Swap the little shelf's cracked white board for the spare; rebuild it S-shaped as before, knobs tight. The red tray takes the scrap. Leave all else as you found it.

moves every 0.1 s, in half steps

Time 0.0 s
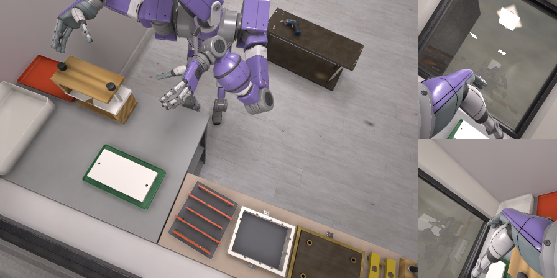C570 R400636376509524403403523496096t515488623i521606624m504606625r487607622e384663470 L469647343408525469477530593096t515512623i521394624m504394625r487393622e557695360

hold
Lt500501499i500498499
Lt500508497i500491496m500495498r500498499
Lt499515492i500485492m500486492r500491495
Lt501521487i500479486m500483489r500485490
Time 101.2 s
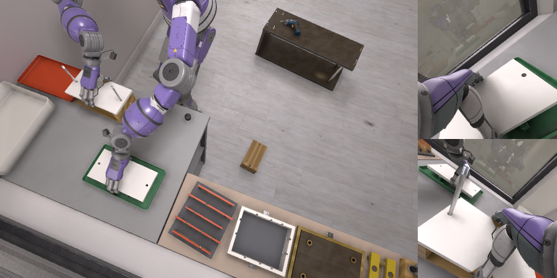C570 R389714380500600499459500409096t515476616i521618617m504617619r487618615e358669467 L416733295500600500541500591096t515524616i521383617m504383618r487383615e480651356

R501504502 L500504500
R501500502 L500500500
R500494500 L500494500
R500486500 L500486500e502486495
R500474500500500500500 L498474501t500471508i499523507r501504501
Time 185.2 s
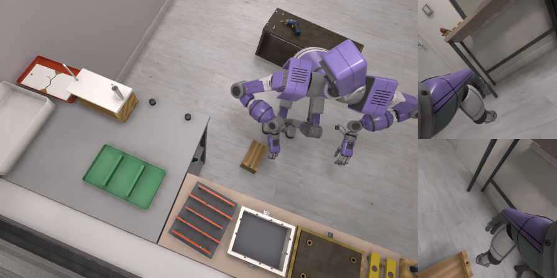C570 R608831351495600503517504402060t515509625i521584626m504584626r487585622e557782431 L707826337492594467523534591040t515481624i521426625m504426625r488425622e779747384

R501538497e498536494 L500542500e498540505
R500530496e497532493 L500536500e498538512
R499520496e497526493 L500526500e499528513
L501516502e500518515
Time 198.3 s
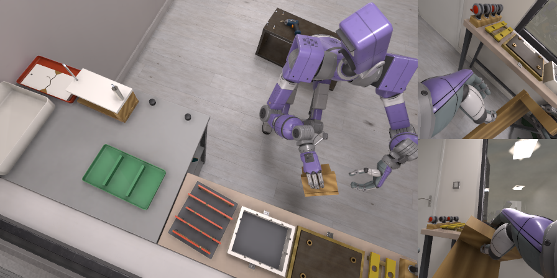C570 R624731284540558429467437430018t514530624i521562625m504563625r488563621e594770386 L663734287415553502471451582040t515481624i521426625m504426625r488425622e743743344

R500454500e506450509 L500456500e495452510
R500454500e506450509 L500456500e495452510
R500456500e505450507 L500456500e495452509
R498454501e505450507 L500456500e495452509
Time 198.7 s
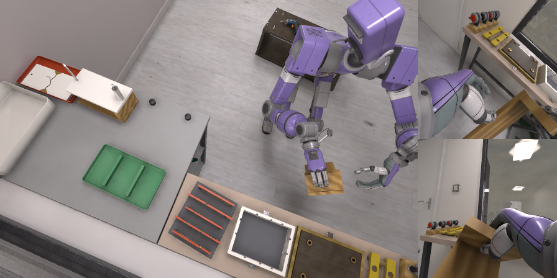C570 R624721284540558429467437430018t514530624i521562625m504563625r488563621e595760388 L663724287415553502471451582040t515481624i521426625m504426625r488425622e742733346

R498454501e505450507 L500456500e497452508
R500456500e503452507 L500458500e497456508
R500454500e504452505 L500456500e494456507
R500454500e504452505 L500456500e494456507
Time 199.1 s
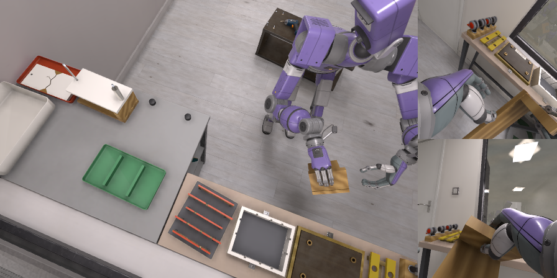C570 R624713284540558429467437430018t514530624i521562625m504563625r488563621e596750389 L663717287415553502471451582040t515481624i521426625m504426625r488425622e742723348

R500452500t508547471r500493497e506452504 L500454500e496452506
R500458500e504454505 L500458500e496456506
R500454500e503454503 L500454500e495454504
R498452501e503454501 L500454500e495454504
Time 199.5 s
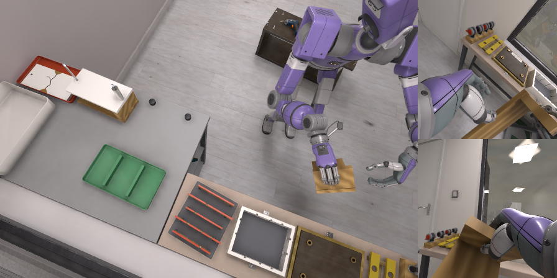C570 R624703284540558429467437430018t515530624i521562625m504563625r487563621e596740390 L663706287415553502471451582040t515481624i521426625m504426625r488425622e741714349

R500454500e503454503 L500456500e495456504
R500454500e504454500 L500456500e494456502
R500456500e505456502 L500456500e495458504
R498454501e504456500 L500456500e494456502
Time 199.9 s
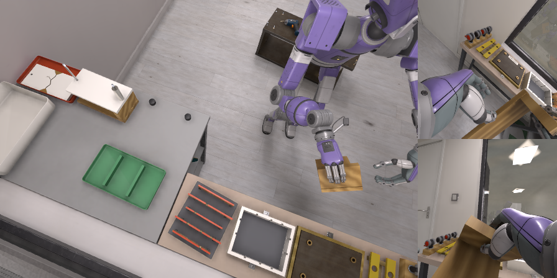C570 R624693283540558429467437430017t515530624i521562625m504563625r487563621e597730390 L663697287415553502471451582040t515481624i521426625m504426625r488425622e740705350

R500456500e503456501 L500458500e496458501
R500452500e504456499 L502454499e496456501
R501456502e504458500 L500458500e494458502
R501456502e505458502 L500458500e494458502
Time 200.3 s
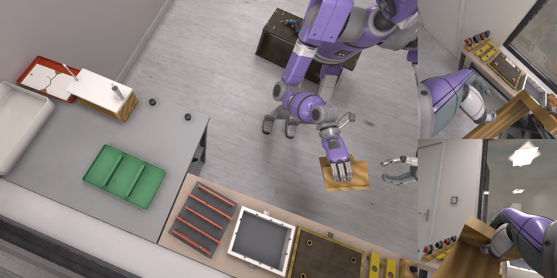C570 R624685283540558429467437430018t515530624i521562625m504563625r487563621e598722390 L663688287415553502471451582040t515481624i521426625m504426625r488425622e739697350

R500454500e504456500 L500456500e494458502
R500456500e504456500 L500458500e494458502
R498454501e504454500 L500456500e494456502
R498456501e504454505 L501456502e495456504
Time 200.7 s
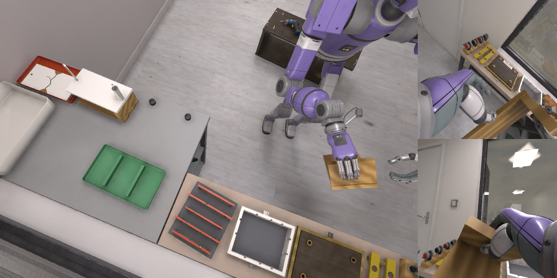C570 R624677283540558429467437430018t515530624i521562625m504563625r487563621e599713390 L663681287415553502471451582040t515481624i521426625m504426625r488425622e738688351

R500460500e505456507 L501462502e494458507
R501468502e506458510 L500470500502500499500e495462510
R501478502e506468509 L500480500e495472509
R500484500e506480504 L500486500e495484504
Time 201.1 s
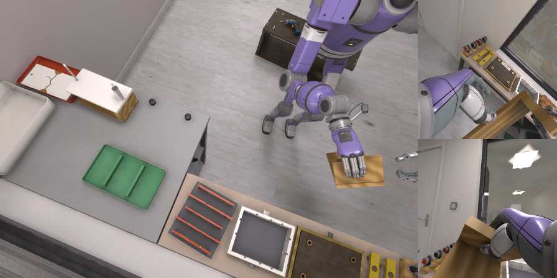C570 R623669283540558429467437430017t515530624i521562625m504563625r487563621e600704392 L663673287415553502471450582040t515481624i521426625m504426625r488425622e737680352

R500492500e504490500 L500492500e494494502
L500496500
hold
hold
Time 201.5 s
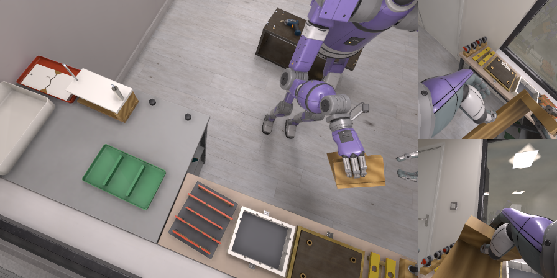C570 R623669283540558429467437430018t515530624i521562625m504563625r487563621e601703393 L663673287415553502471450581040t515481624i521426625m504426625r488425622e736680353

hold
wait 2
B500498499
B500496499
R498498501 B501493498
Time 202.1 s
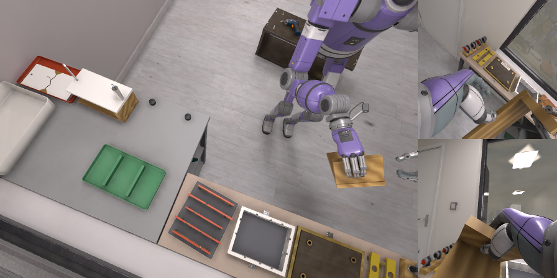C570 R623669284540558429467437430018t515530624i521562625m504563625r487563621e600703393 L662672287415553502471450582040t515481624i521426625m504426625r488425622e735680353

B501490497
B502487496
B502485495
B502483495
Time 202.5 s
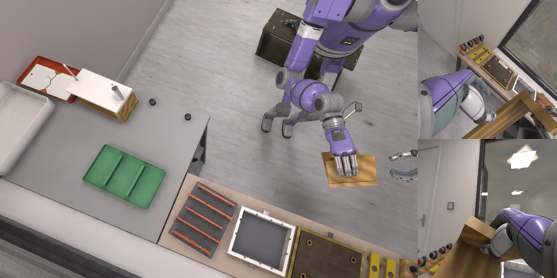C570 R616669284539558429466437430017t515530624i521562625m504563625r487563621e595703394 L656672288415553503472450582040t515481624i521426625m504426625r488425622e730680352

B502481494
B502478493
B502476492
B503474492
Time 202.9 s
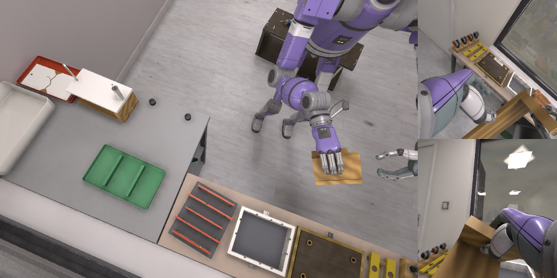C570 R605669286537558428465437431018t515530624i521562625m504563625r487563621e585703396 L644672289416553505473450582040t515481624i521426625m504426625r488425622e719680352

Rt509547471r501494498 B503472491
B503470490
B503467490
B504466490
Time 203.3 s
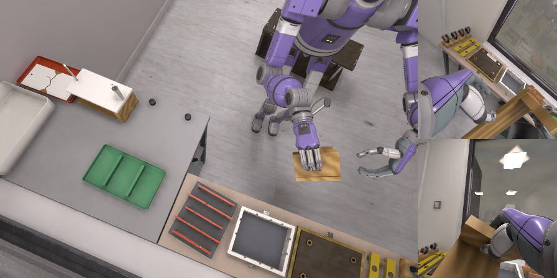C570 R588669289535558427463437432017t516530624i521562625m504563625r487563621e572703399 L628672290416553507475450583040t515481624i521426625m504426625r488425622e705680352

B504465489
B504464488
B504462488
B504461488
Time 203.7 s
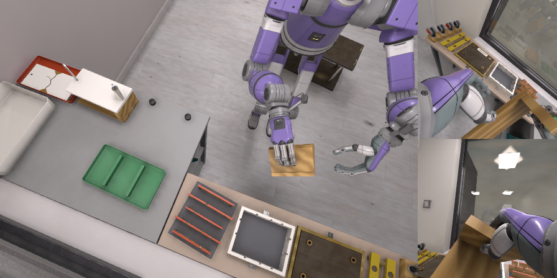C570 R569669293533558426461437433017t516530624i521562625m504563625r487563621e556703404 L608672293416553510478450584040t515481624i521426625m504426625r488425622e687680352

B504460487
B504459487
B504458487
B504457487
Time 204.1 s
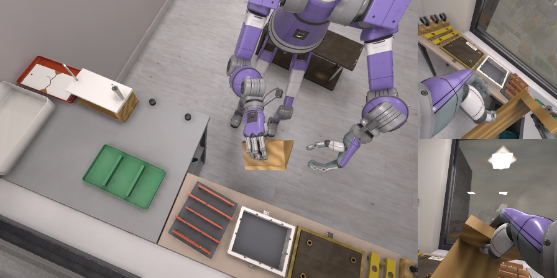C570 R547669298530558425458437434017t516530624i521562625m504563625r487563621e538703409 L587672297416553513481450585040t515481624i521426625m504426625r488425622e667680353

B505457486
B505457486
B505457486
B504457487
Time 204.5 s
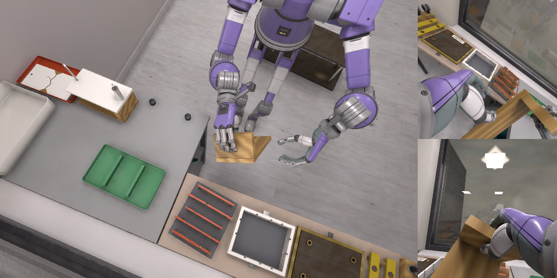C570 R523669304527558424456437436017t516530624i521562625m504563625r487563621e519703416 L563672301417553516485450585040t515481624i521426625m504426625r488425622e646680354

B504458487
B504457486
B504459487
B504459487
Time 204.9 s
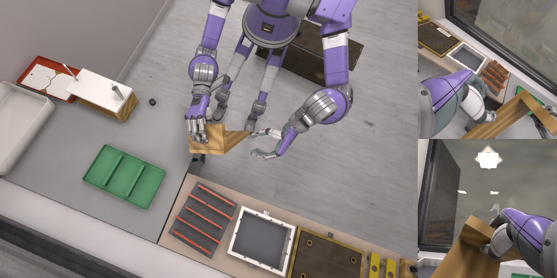C570 R501669312524558423453437438017t516530624i521562625m504563625r487563621e501703423 L541672307418553519488450586040t515481624i521426625m504426625r488425622e626680357

Rt507547472 B504461488
B504461487
B504462488
B504463488
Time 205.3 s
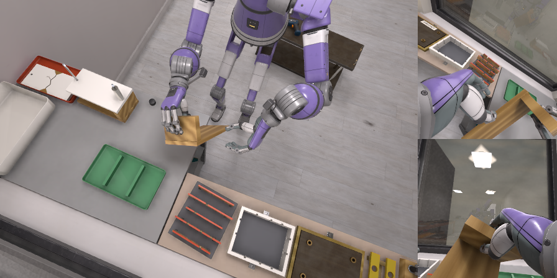C570 R481669319522558422451437440017t516530624i521562625m504563625r487563621e485703430 L520672313418553522491450586040t515481624i521426625m504426625r488425622e607680360

B504465489
B504467490
B503469491
B503471491
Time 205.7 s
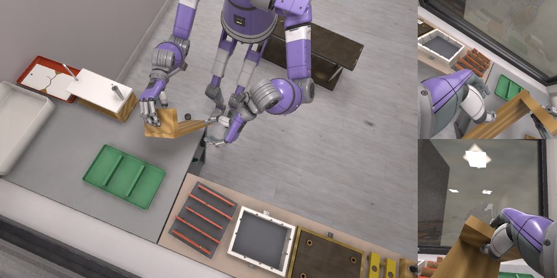C570 R464669326519558421449437441017t516530624i521562625m504563625r487563621e471703437 L503672319419553525493450586040t515481624i521426625m504426625r488425622e591680363

B503472491
B503474491
B502477492
B502480494
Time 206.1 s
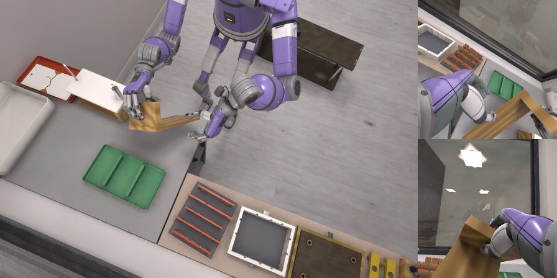C570 R450669332517558421448437442017t515530624i521562625m504563625r487563621e460703443 L489672324420554527495450587040t515481624i521426625m504426625r488425622e579680365

B502482495
B502484495
B502486495
B501488496
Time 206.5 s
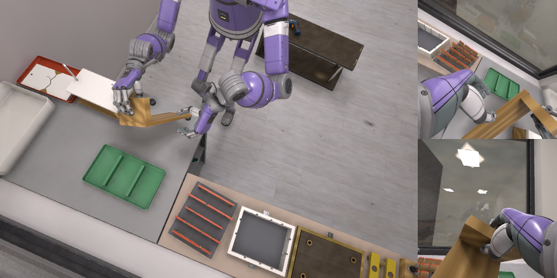C570 R442669335516558420447437443017t515530624i521562625m504563625r487563621e454703446 L481672327420553528497450587040t515481624i521426625m504426625r488425622e571680367

B501492498
B500494498
hold
hold
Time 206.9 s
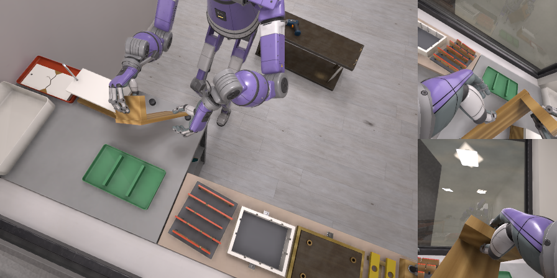C570 R439669337516558420447437443017t515530624i521562625m504563625r487563621e451703448 L478672328420553528497450587040t515481624i521426625m504426625r488425622e568680368

hold
hold
hold
R501498502501500497500
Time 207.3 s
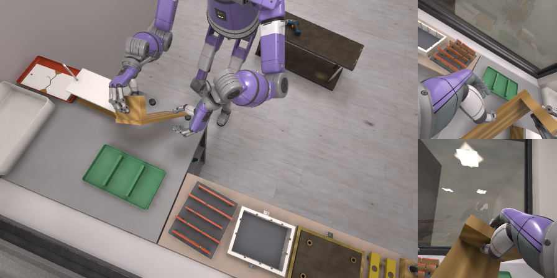C570 R439669337516558420447437443017t515530624i521562625m504563625r487563621e451703448 L478672328420553528497450587040t515481624i521426625m504426625r488425622e568680368

hold
hold
hold
L483512507503498503500
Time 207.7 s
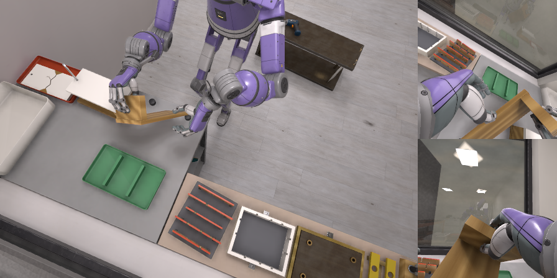C570 R439669337516558421446438443017t515530624i521562625m504563625r487563621e451703448 L478672328420553528497450587040t515481624i521426625m504426625r488425622e568680368

L466526513509496505500t500498500i500503500m500502500r500503500
L452536521511494506500t500496500i500505500m500505500r500505500
L448536520509494507500
L446534521506496504500t500496500i500502500m500501500
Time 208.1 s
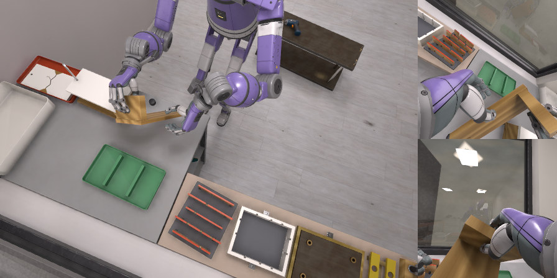C570 R439669337516559421446438443017t515530624i521562625m504563625r487563621e451703448 L469678332417548529497445583033t515478624i521430625m504430625r488429622e563684371

L447532519t501482496i500510498m500504499
L448530516t500501500i500501500m499500500
L449528518t501488497i500508498m500505499
L453526516t499508502i500495501m500499501
